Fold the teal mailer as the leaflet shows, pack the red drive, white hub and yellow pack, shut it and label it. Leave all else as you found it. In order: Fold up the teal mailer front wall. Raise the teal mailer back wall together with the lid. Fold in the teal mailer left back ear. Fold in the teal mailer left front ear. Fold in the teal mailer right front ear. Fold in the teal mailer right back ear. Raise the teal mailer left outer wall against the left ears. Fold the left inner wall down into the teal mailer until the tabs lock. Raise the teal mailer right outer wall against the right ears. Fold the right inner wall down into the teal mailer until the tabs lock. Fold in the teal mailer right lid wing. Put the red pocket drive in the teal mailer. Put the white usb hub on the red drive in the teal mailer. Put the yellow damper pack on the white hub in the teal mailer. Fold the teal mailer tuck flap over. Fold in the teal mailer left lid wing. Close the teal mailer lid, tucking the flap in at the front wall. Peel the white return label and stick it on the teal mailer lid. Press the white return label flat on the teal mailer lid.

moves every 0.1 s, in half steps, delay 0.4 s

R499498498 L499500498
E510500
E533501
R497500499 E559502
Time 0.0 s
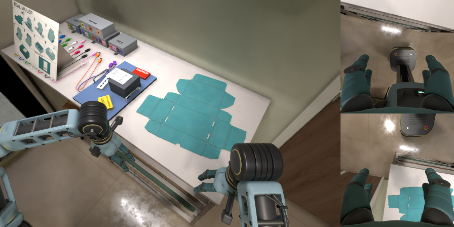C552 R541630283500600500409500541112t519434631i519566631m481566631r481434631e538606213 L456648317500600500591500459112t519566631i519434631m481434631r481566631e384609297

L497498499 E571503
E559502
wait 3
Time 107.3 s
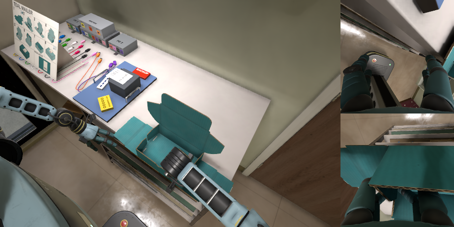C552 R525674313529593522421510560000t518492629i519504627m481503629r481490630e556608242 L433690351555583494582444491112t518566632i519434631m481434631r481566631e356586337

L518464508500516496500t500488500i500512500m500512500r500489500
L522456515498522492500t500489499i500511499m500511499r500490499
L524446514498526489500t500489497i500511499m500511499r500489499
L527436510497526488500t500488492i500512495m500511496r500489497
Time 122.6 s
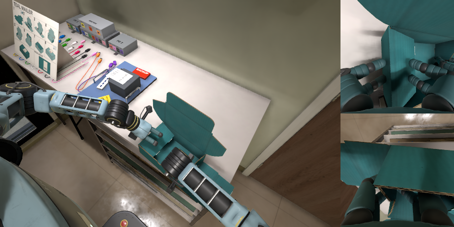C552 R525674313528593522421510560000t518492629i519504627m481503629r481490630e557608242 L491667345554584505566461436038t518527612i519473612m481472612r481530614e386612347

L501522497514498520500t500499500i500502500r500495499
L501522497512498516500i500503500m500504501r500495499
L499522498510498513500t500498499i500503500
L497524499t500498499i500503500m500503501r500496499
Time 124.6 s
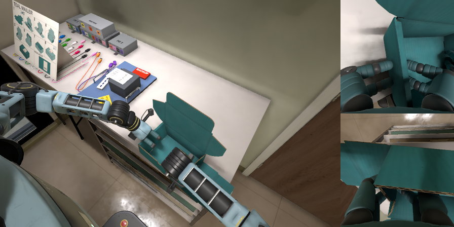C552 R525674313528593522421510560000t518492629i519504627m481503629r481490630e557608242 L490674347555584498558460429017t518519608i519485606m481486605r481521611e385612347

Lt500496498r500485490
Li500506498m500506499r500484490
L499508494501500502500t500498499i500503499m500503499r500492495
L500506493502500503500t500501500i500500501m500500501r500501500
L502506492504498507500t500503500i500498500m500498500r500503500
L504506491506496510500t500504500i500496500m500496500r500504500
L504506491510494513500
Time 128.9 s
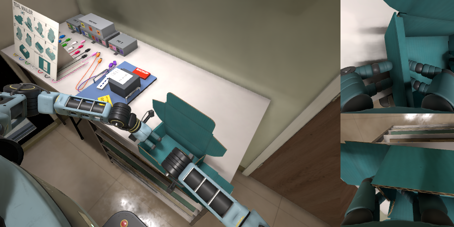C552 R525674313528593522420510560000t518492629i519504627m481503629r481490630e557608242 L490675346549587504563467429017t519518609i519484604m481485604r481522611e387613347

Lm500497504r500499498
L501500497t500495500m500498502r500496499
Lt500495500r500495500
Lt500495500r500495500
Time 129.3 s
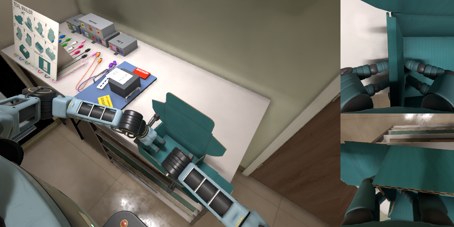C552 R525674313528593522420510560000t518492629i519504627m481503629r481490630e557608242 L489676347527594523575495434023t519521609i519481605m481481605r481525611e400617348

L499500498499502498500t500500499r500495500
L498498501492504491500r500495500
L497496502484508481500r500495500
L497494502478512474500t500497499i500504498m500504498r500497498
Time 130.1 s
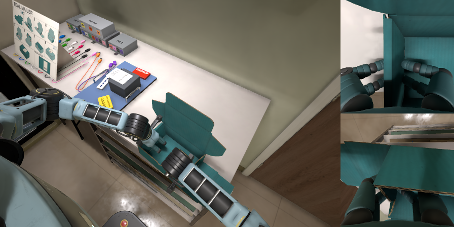C552 R525674313528593522420510560000t518492629i519504627m481503629r481490630e557608242 L489675347523594526576500435020t519514609i519478609m481478609r481518610e402617347

L497496502492504491500i500514491m500513492
hold
Li500513492m500512493r500483484
hold
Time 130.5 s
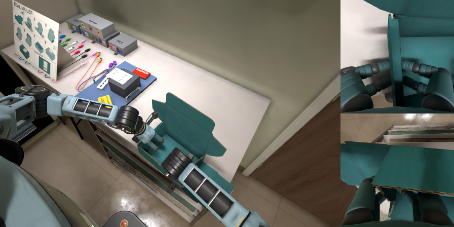C552 R525674313528593522420509560000t518492629i519504627m481503629r481490630e557608242 L489675347538592511569479431012t519512608i519484606m481484605r481516609e393615348

Lt500491492r500487487
Lt500490493i500513493m500512494r500487489
hold
L500498500497502495500t500492496i500509496m500508497r500490492
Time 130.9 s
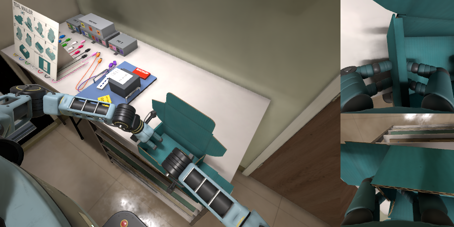C552 R525674313528593522420509560000t518492629i519504627m481503629r481490630e557608242 L489675347542590508568475431008t519510607i519486605m481486604r481511608e391614347

L502500499491506489500t500493496i500507497m500506498r500492493
L502504499488508484500t500495496i500505498m500504499r500494493
L501506497487508482500t500495497i500504499m500503500r500495494
L501508497490508483500t500496497i500503500m500502501
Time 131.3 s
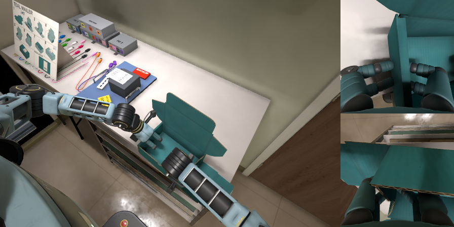C552 R525674313528593522420510560000t518492629i519504627m481503629r481490630e557608242 L489674347542590508568475431004t519508607i519487606m481488605r481508606e390614347

L501510497493506483500i500502500m500501501r500495494
L501514497t500497497i500500501m500499502r500496495
L501518497496502493500t500496497i500501501r500495494
L501520497
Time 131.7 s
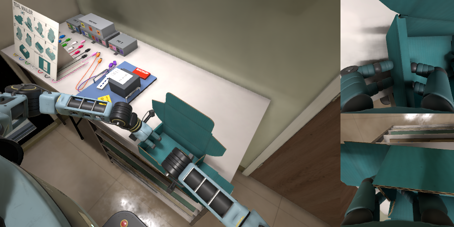C552 R525674313528593522420510560000t518492629i519504627m481503629r481490630e557608242 L489675347549587502563466430005t519508608i519487606m481487606r481509607e388613347

L501524497498502497500i500501502
L501526497t500497498i500503500m500502500r500498499
L501528497
hold
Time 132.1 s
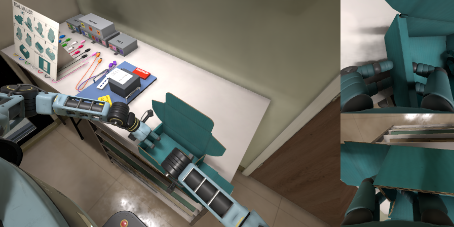C552 R525674313528593522420510560000t518492629i519504627m481503629r481490630e557608242 L489676347554584499559461430006t519509608i519486606m481486605r481510607e385613346

hold
hold
hold
hold
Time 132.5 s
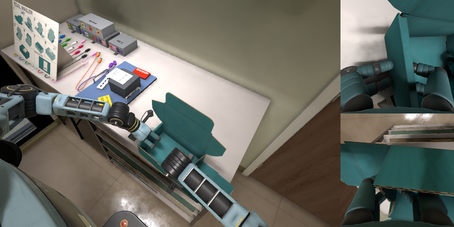C552 R525674313528593522420510560000t518492629i519504627m481503629r481490630e557608242 L490676347554584499559461430006t519509608i519486605m481486605r481510607e386613346

hold
R501506497t500515492i500479487m500475483r500527484 L501520497t500496497i500504499m500504499r500496497
R501500497t500505498i500494497m500492496r500509496 L501514497t500492494i500510495m500510495r500490492
R501498497t500499500i500501500m500501500r500499500 L501512497t500489490i500515490m500514490r500485487
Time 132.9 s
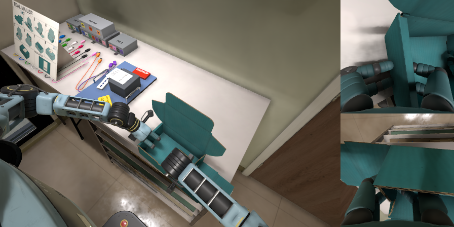C552 R525674313528593522420510560000t518492629i519504627m481503629r481490630e557608242 L490676347554584499560461430006t519509608i519486605m481486605r481510607e386613346

R499494498t500497500i500503500m500503500r500497500 L501508497
R500494500t500495500i500505500m500506500r500495500
R500496500t501486501i500516502m500519500r500487500
R502496499t501483501i500521503m500519501r500486500
R502498496t501488502i500523504m500514501r500491501
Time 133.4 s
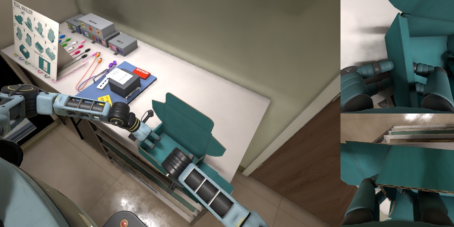C552 R525673313528593522420510560000t518490629i519506628m481505630r481489630e557608242 L490676347553585499560461430005t519508608i519486605m481486605r481509606e386613346

R504496495t500497501i500520503m500506501
R504494495498500501500i500511503
R507474496491504508500t500504499i500494499m500493498r500508498
R510452497480508517500t500509497i500480496m500484495r500517495
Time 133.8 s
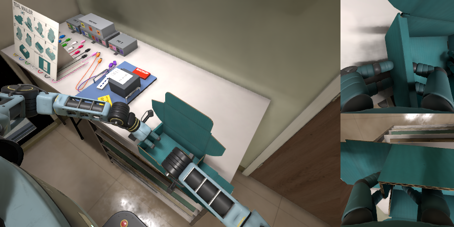C552 R525672313528593522420510560025t519476630i519518629m481520630r481477631e557608242 L490676347554584498559461430005t519508608i519486605m481486605r481508607e385613346

R514424496468512525500t500513496i500474492m500479492r500522492
R517408493462512534500t500509497i500483495m500487495r500514495
R517410490466506534500t500503500i500497499m500499500r500502499
R518426487475494529500t500502501i500498501m500496501r500503501 Lt500491493i500515489r500488489
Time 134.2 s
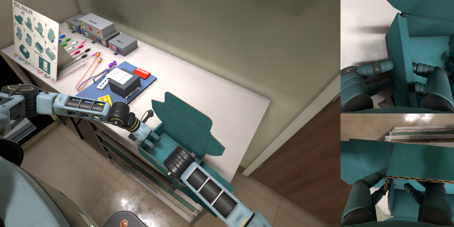C552 R526670312526594520421510560033t519476631i519526631m481521630r481478631e558607241 L490676347554584498559461430005t519508607i519487605m481487605r481508607e385613346

R518448480486458520500t500508498i500490496m500487495r500512495
R519466473495418515500t500511496i500484493m500482492r500517492
R518480467500382512500t500509497i500486495m500484493r500515493e522472459
R518490464501364509500t500493504i500514506m500510504r500490504 Lt500492495i500515488m500513491r500489492
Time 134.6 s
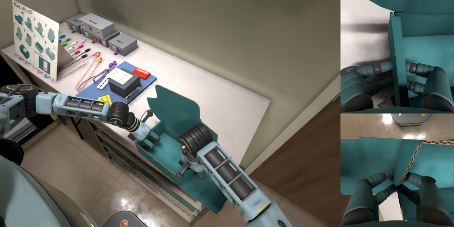C552 R528657311511599500422508563005t519486628i519507626m481509626r481491627e559602243 L489676347555584498559460430003t519506606i519487605m481488604r481508605e385613346

R520496463502360503500m500513504r500488505
R523502461502362499500m500514504r500486505
R529506458505362493500m500507502r500493502
R532510456506362490500m500501500r500499500
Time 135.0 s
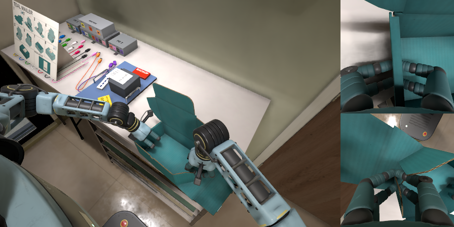C552 R531651307502600499403502522000t519490627i519502625m481507628r481493627e562598239 L490676347555583498558459430003t519506606i519487605m481488604r481507604e385613346

R537516448509368488500t500499500r500502499
R539520440512376488500m500498499
R542530413516384491500
R540540386517388493500m500499500
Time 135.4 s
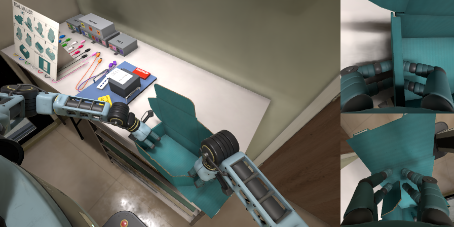C552 R535651301503600503415504447015t519484631i519516631m481519632r481481632e565594231 L490676347555583497558460429003t519507606i519487605m481488605r481507604e385613346

R539556361520394495500
R538566355525400499500
R539576373529412502500
R540584402532424507500
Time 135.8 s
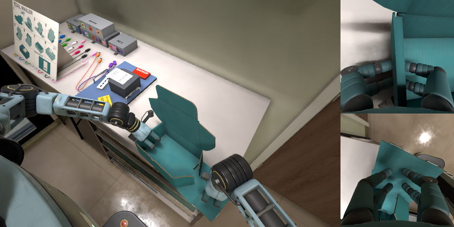C552 R542655290503599512469513406017t519483631i519516631m481518631r481482631e567592216 L490676347555583497558460429003t519507607i519488605m481488605r481507605e385613346

R543596431535434512500 Li500514487m500513489r500489492
R542606450540442516500r500501500
R539618463542448520500
R535622473542456520500
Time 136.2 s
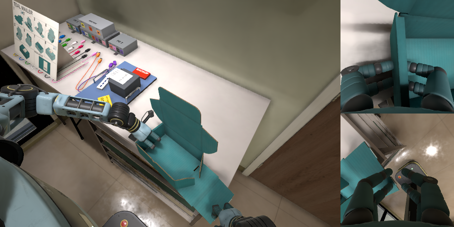C552 R548666269493596526522527406017t519483631i519516631m481517631r481483631e560585187 L490676347555584498558460429003t519508607i519488605m481488605r481508605e385613346

R523592484533470513500
R513550495
hold
hold
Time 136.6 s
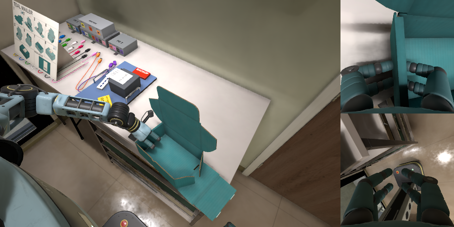C552 R553684260472587539546548425017t519483631i519516631m481517631r481483631e557585181 L490676347555583498558460429003t519507607i519488605m481488605r481508605e385613346

hold
Li500514486m500513490r500489493
R506482506495504499500t500497500i500503500m500503500r500497500 L500506500501496502500
R521452513486512492500 L505504504504494507500
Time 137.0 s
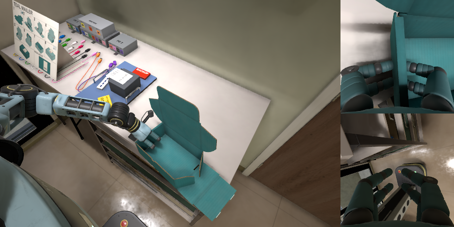C552 R556693259464581546550559436017t519483631i519516631m481517631r481483631e559591186 L490676347555583498558460429003t519507607i519488605m481488604r481508605e385613346

R535426524479520487500 L511504507508490509500
R540412530474526483500 L516502512511488510500
R542410533474530483500 L516500512511486510500
R539414535475530485500 L516500512511486510500
R536420534476530486500 L516500512512486512500
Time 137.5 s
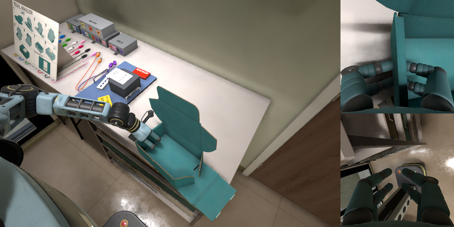C552 R557690260466583545550556434021t519481631i519518631m481519631r481482631e559589185 L490676347554584499559461429003t519507607i519488605m481488605r481508605e386613346

R532428535480528489500 L517500513512484512500
R526434536483528491500 L517500513513484514500
R519442540487528494500 L517500513513484514500t500492494i500513487m500512491r500491495
R510446545490528494500 L516500512512484512500t500493496i500512489m500510493r500493497
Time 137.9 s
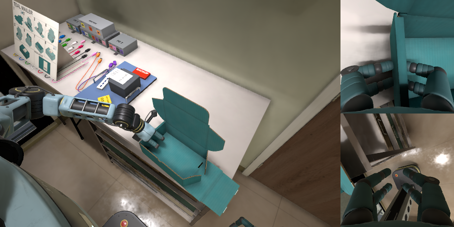C552 R564676265479591536543542420023t519480631i519519631m481520631r481481631e558585183 L493676349549587507566468431003t519507607i519488605m481488605r481508606e390615346

R500450551493528495500e519500537 L513498511510488508500t500492494i500513487m500512491r500491495
R489452560493528495500 L508500507507490505500t500496497i500507494m500506496r500495497
R478454566495530496500 Lt500500499i500500499m500500499r500500499
R467456575495530496500 Lt500502500i500498500m500498500r500502500
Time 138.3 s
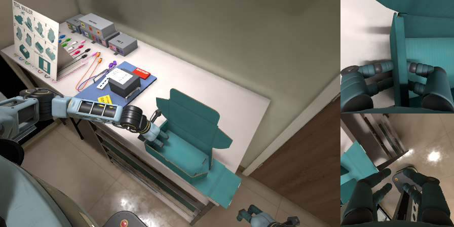C552 R569665270490595529532531410023t519480631i519519631m481520631r481481631e560584185 L495676351541590516573478435003t519507607i519488605m481488605r481508606e397618347

R459460580497532495500 Lt500504500i500496500m500496500r500504500
R449464588498532497500 L497498499500500500500t500513500i500491501m500491502r500512501
R441468593500532496500 L497498499498502501500t500516501i500487504m500487505r500517503
R433472595502532496500 L496496498t500512501i500491503m500490504r500513502
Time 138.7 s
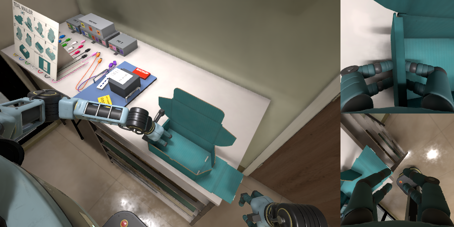C552 R569658280496597526517526405023t519480631i519519631m481520631r481481631e563584192 L497676353536591522578484439004t519508607i519487606m481487605r481508606e401619346

R426476599502534496500e510508612 L496496498498502501500i500496502m500496502r500507502
R435482582503528498500 L494494497498502501500t500501501
R455490554503518498500 L493492495
L493482495499500503500
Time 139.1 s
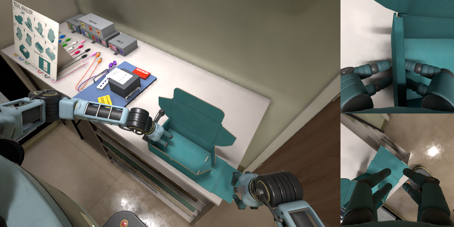C552 R562652293503597524501524403023t519480631i519519631m481520631r481481631e567586205 L497676353536591523578485439023t519519608i519480607m481480607r481517607e402619346

L493466492505496509500
L492448491508490514500
L492434486509482520500
R499498498 L494428482502472524500
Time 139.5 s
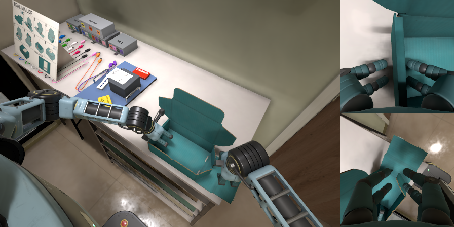C552 R552649307509597524486525404023t519480631i519519631m481520631r481481631e568587220 L497676352535591521577485439032t519524609i519476609m481476609r481524609e401618347

L497428479494460525500
L513442471481446523500
L538468462469432518500e605492490
L562490455462426515500e614490482
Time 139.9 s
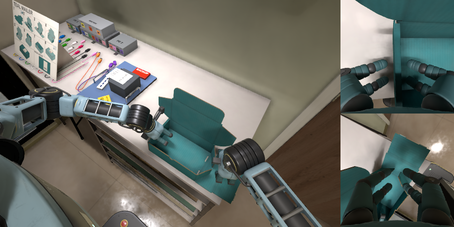C552 R551649308509596525485526405023t519480631i519519631m481520631r481481631e568588221 L495669351529592526581491442032t519524609i519476609m481476609r481524609e404617348

L574504452462426511500
L566526459467438508500
L548558472474456503500
L528584484482472501500
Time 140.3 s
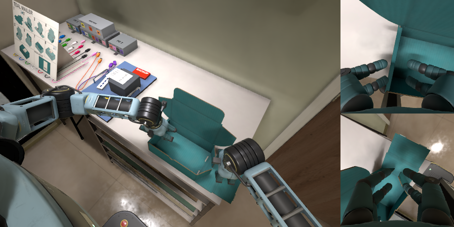C552 R551649308509596525485526405023t519480631i519519631m481520631r481481631e568587221 L497660347510597523594498465032t519524609i519476609m481476609r481524609e416616348

L512598493489484497500
L503592498
L498574501498496497500
L497554499
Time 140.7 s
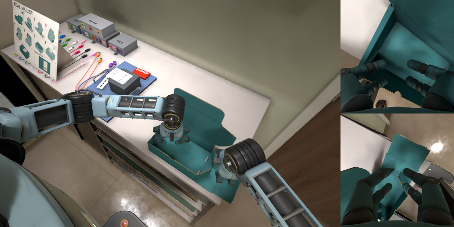C552 R551649308509596525485526405023t519480631i519519631m481520631r481481631e568587221 L508663340499600505600501502032t519524609i519476609m481476609r481524609e432616343

L497536499
L497522499
Lm500500501r500500501
Li500500501
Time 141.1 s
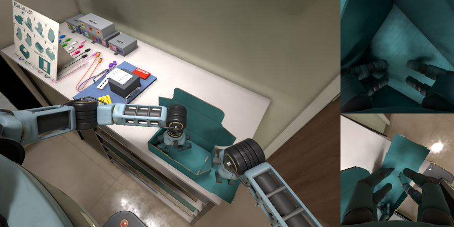C552 R551649308509596525485526405023t519480631i519519631m481520631r481481631e568587221 L510678339499600500600501509032t519524609i519476609m481476609r481524609e433620339

hold
hold
Lt500501502i500500502m500500502r500501502
R500500500497504502500
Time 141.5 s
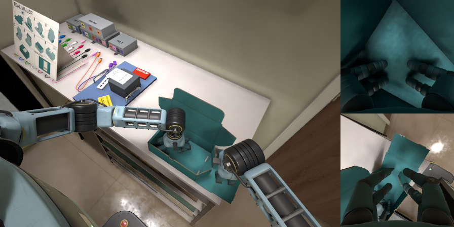C552 R551648308509596525485526405023t519480631i519519631m481520631r481481631e568587221 L510680339500600500600500510031t519524608i519476608m481476608r481524608e434620338

R496506498482528517500
R494512494467552531500
R493522495459564538500 Lt500502502m500499502r500501502
R493530495461562537500 Lm500499503r500501503
R494542497473544525500 Li500500503
